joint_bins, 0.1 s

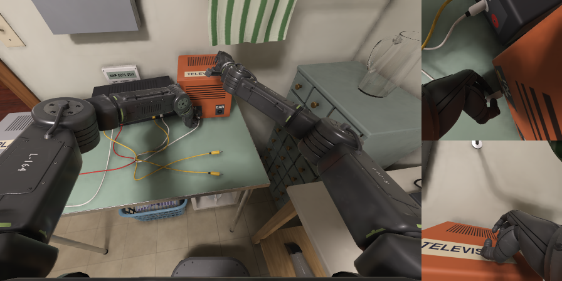R joints 72 16 -68 66 0 -37 97, 768 -14 221, 65 44 -62, 75 -25 61, 9, tips 18 26 89, 14 58 91, 5 37 62, -8 34 55, -18 33 50. L joints 85 20 -106 64 88 -48 164, 674 49 35, 50 -70 -51, 9 -54 83, 2, tips 14 -28 90, 15 -47 92, 5 -38 53, -8 -36 47, -18 -35 43. Torso joints 742. Base. Head 0 50. Camera 126 0 530, 64 0 -77, 0 -100 0

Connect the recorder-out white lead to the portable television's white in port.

128 128 128 128 128 128 128 58 127 127 128 128 128 128 128 128 128 128 128 128 128 128 128 129 128 126 130 121 131 139 2 128 128 128 128 128 127 128 128 128 128 128 128 128 128 128 128 128 128 128 128 128
